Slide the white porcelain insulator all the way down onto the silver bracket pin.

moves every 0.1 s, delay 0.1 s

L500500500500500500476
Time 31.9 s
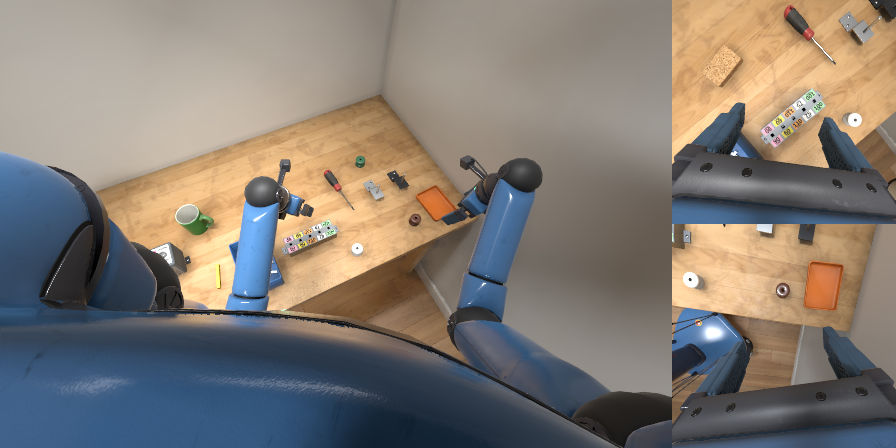C563 R586670349489596524573491568094e566642265 L470679360515590540591503458094e449649261

L506499498499501500500
L515498495498504501500
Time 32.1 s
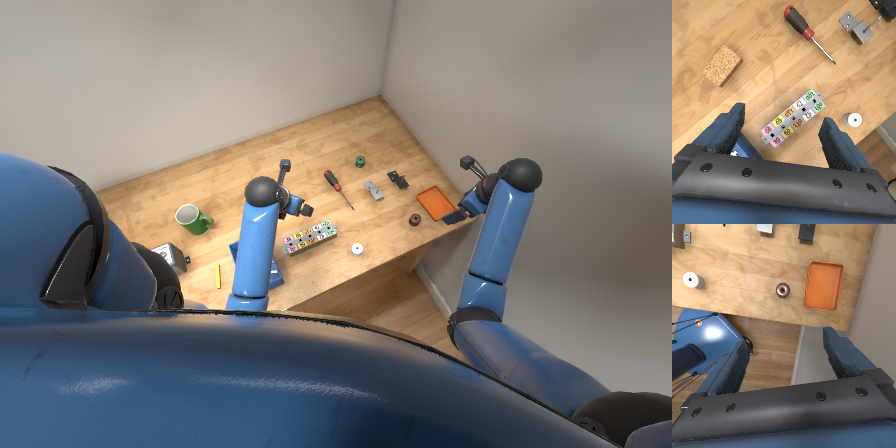C563 R586670349489596524573491568094e566642265 L470679360515590540591503458094e449649261

L527497491496508503500
L539496487494512504500
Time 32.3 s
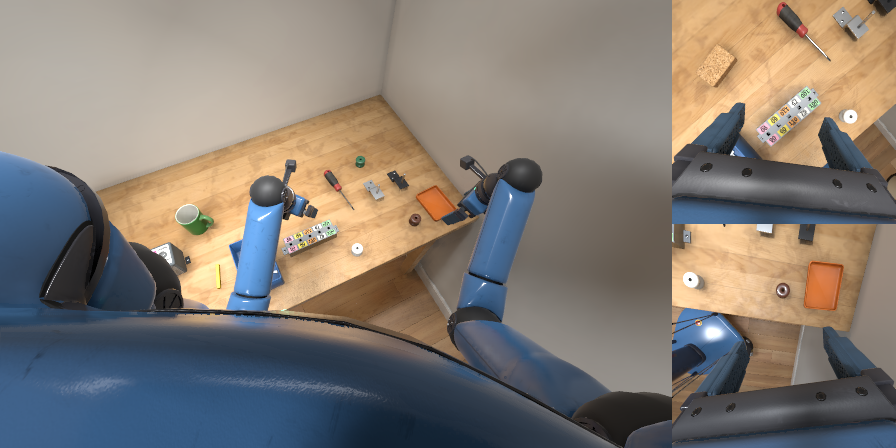C563 R586670349489596524573491568094e566642265 L475678358515591537589503455087e449649261

L545496484493514504500
L545496484493515504500
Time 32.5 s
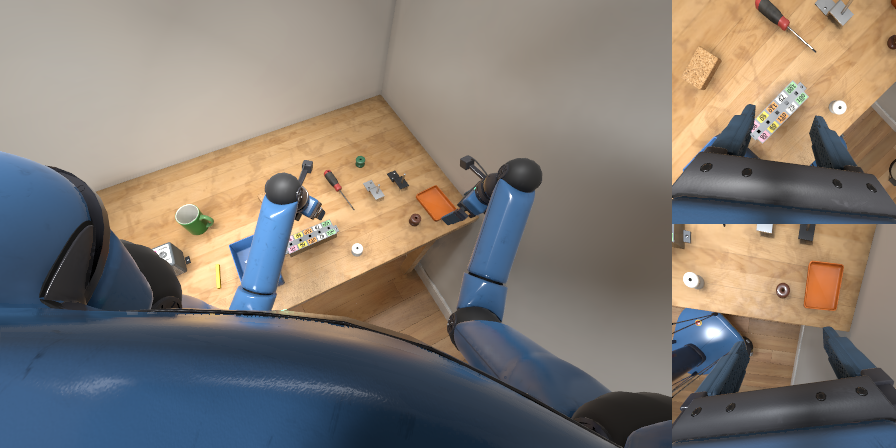C563 R586670349489596524573491568094e566642265 L484677355516594531584504446070e450649264

L545495484492516504500
L546495484492516504500
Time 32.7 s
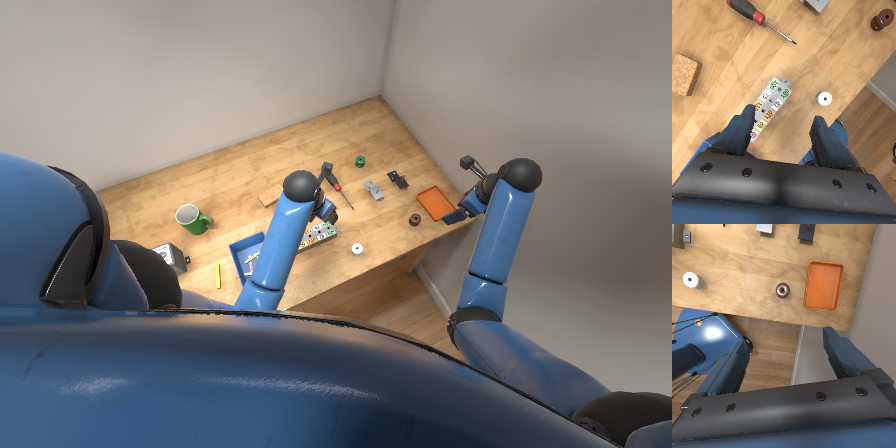C563 R586670349489596524573491568094e566642265 L494677351515596525577504436070e451649268

L545495485492515504500
L543495485493514504500
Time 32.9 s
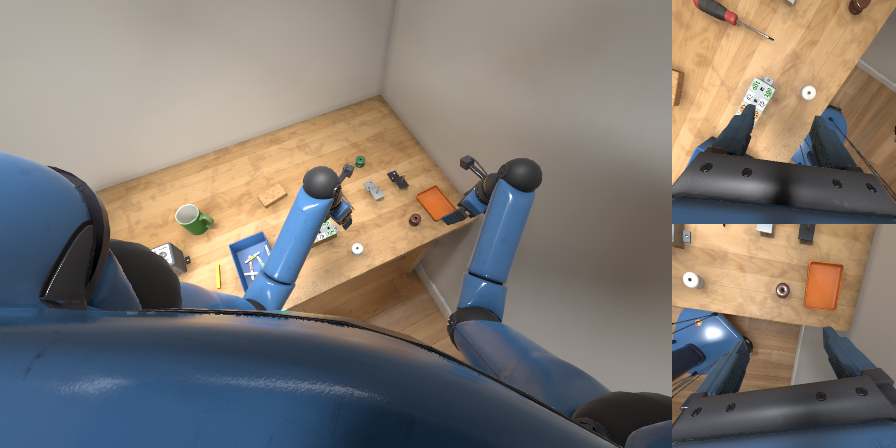C563 R586670349489596524573491568094e566642265 L502676348515597519571503430070e455648273

L536496487494511503500
L525497491496507502500
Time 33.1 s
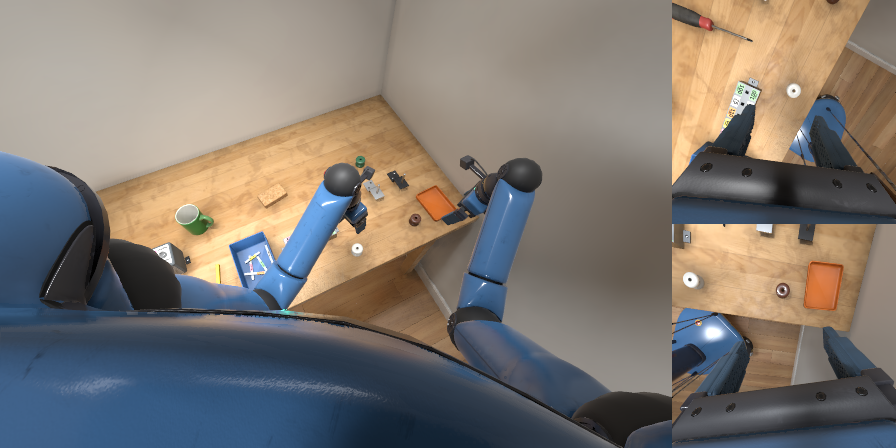C563 R586670349489596524573491568094e566642265 L513675344512599512561502421070e460648278

L514498495498504501500
hold
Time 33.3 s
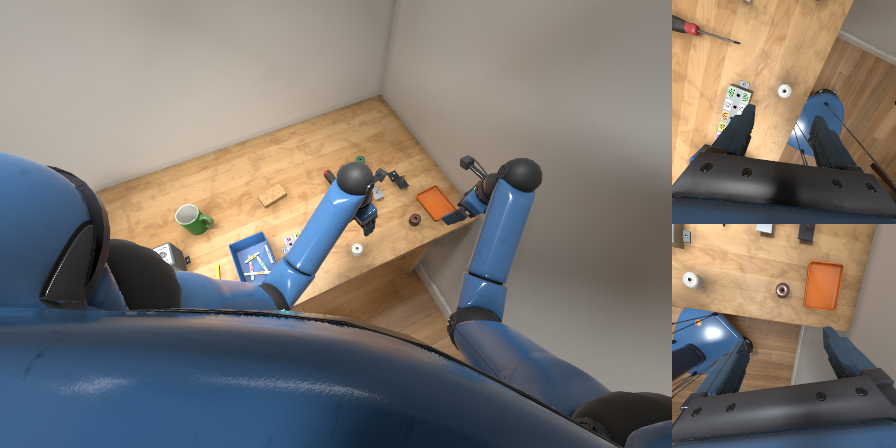C563 R586670349489596524573491568094e565642265 L518674342511599509558501418070e463647280

hold
hold
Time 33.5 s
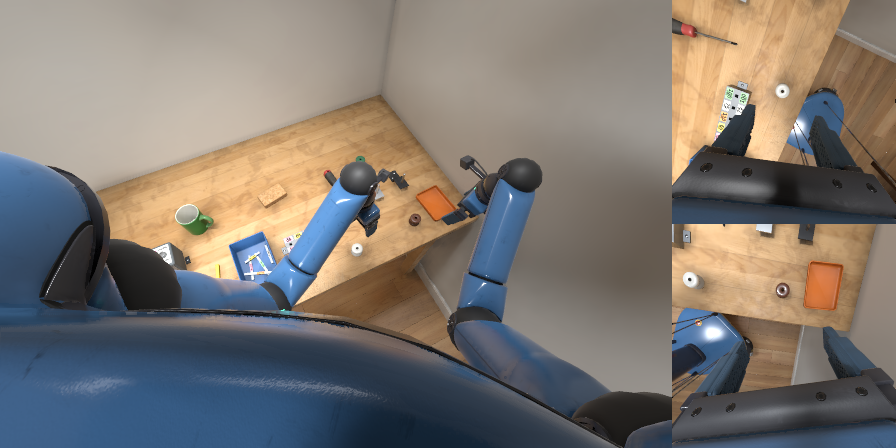C563 R586670349489596524573491568094e565642265 L518674342511599508557501418070e464646281

hold
hold
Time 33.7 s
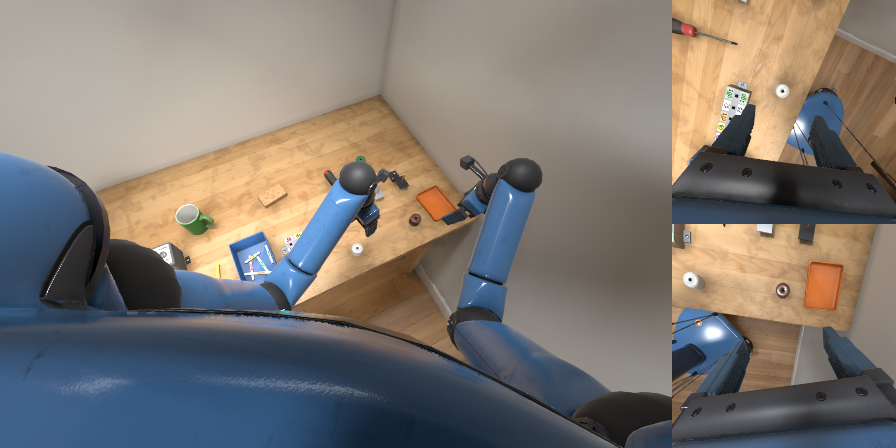C563 R586670349489596524573491568094e566642265 L518674342511599508557500418070e464646281

R500503500e500504500 L500503500e500503500
R500508500e500509500 L500508500e500509500
R500514499e500515500 L500514500e500515500
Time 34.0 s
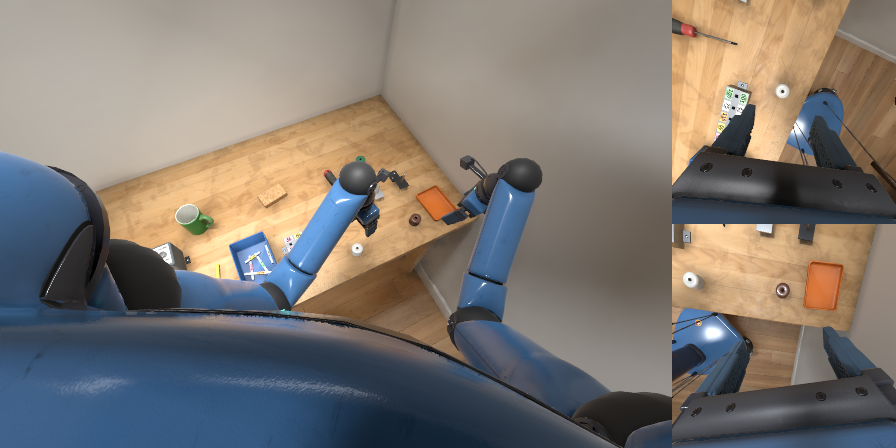C563 R586670349489596524573491568094e566642265 L518674342511599508557500418070e464646281

R500519500e500519500 L500519500e500519500
R500524500e500521499 L500524500e499521499
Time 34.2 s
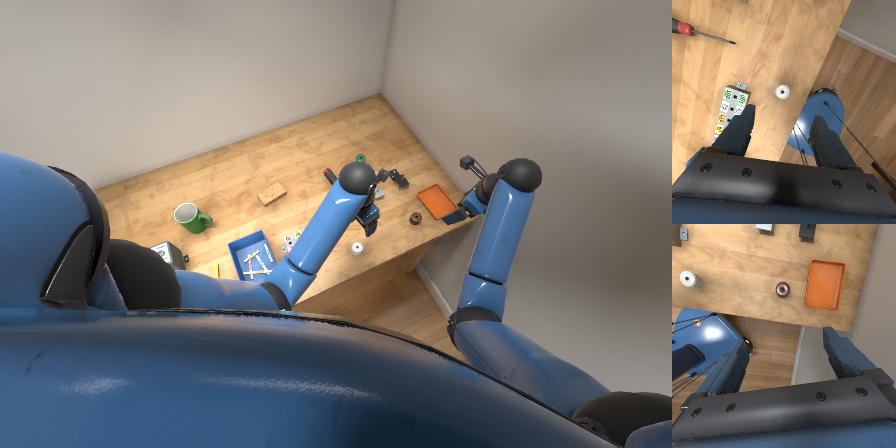C563 R586670349489596524573491568094e566642265 L518674342511599508557500418070e464646281

R500525500e499521499 L500525500e499521499
R500522500e500521499 L500522500e499521499
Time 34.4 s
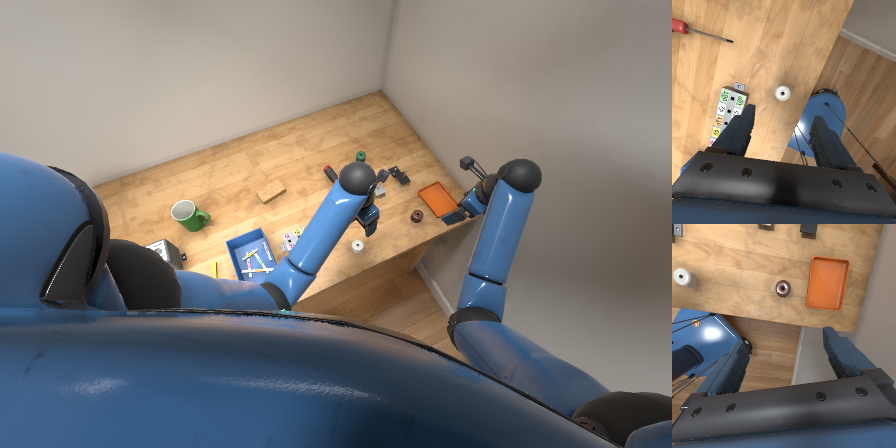C563 R586671349489596524573491568094e566643265 L518675342511599508557500418070e464648281

R500521500e500521499 L500521499e499521500
R500521499e500521499 L500521499e499521500
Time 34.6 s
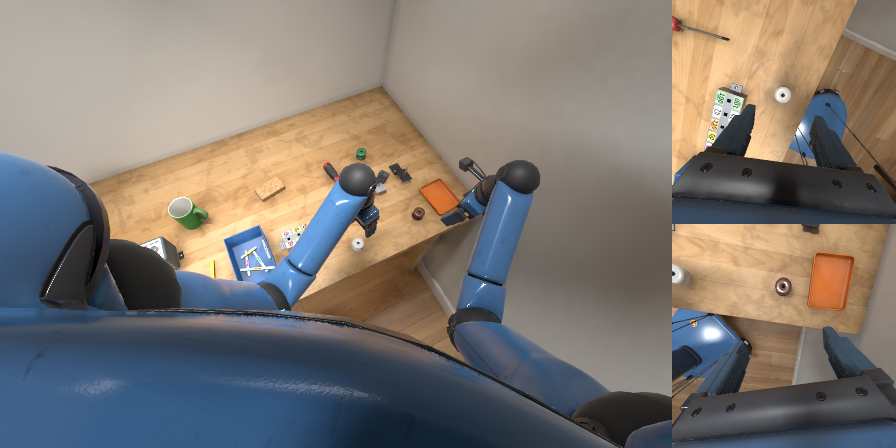C563 R586672349489596524573492568094e565642265 L518676342511599508557500418070e463647280

R500521499e500521499 L500521500e500520500
R500519500e500520500 L500519500e500520501
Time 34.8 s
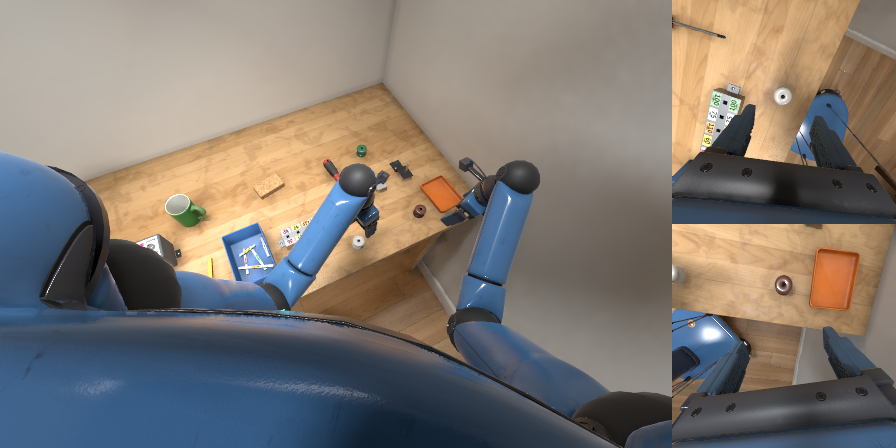C563 R586672349489596524573491568094e565643265 L518676342511599508557500418070e463648280

R500519500e500520500 L500518500e500520500
R500519500e500520500 L500519500e500520500
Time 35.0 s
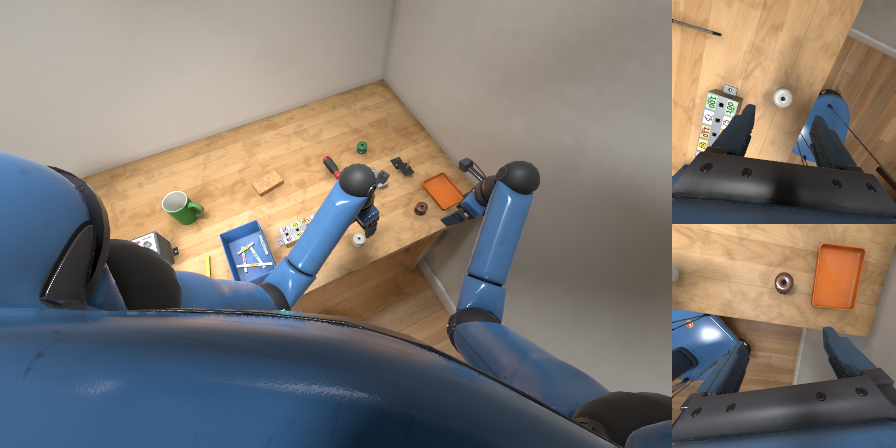C563 R586672349489596524573491568094e565642265 L518676342511599508557500418070e463647280

R499520500e500520500 L500520500e500520500
R499519500e500520500 L500519500e500520500
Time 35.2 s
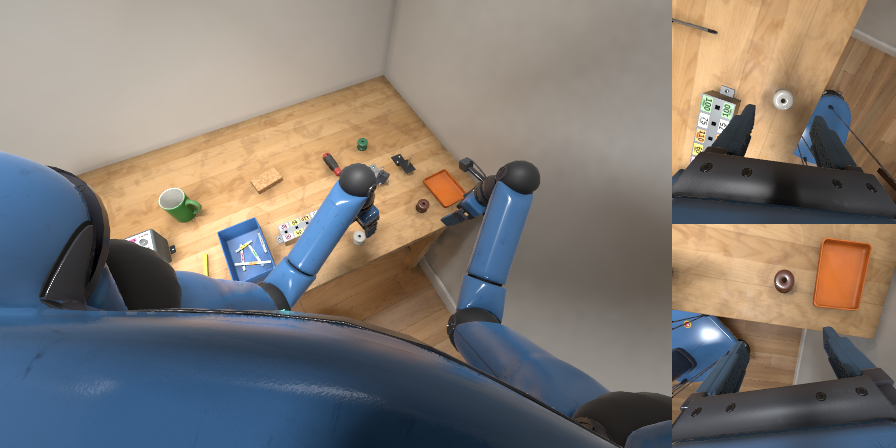C563 R586672349489596524573491568094e565642265 L518676342511599508557500418070e463647280

R500519500e500520500 L500520500e500520500
R500519500e500520500 L500520500e500520500
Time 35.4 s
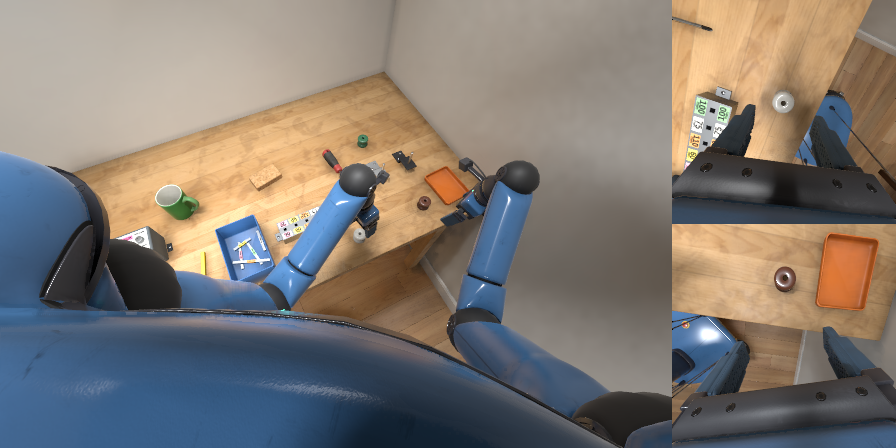C563 R586672349489596524573491568094e565643265 L518676342511599508557500418070e463648280

R500519500e500520500 L500519500e500520500
R500519500e500520500 L500518500e500520500
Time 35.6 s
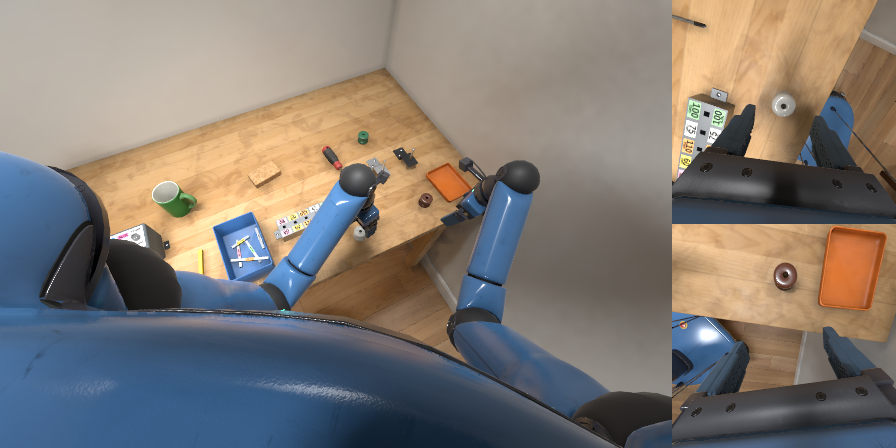C563 R586672349489596524573491568094e565642265 L518676342511599508557500418070e463647280

R500517500e500520501 L500516500e500520501
R500512500e501519502 L500513499e501519502
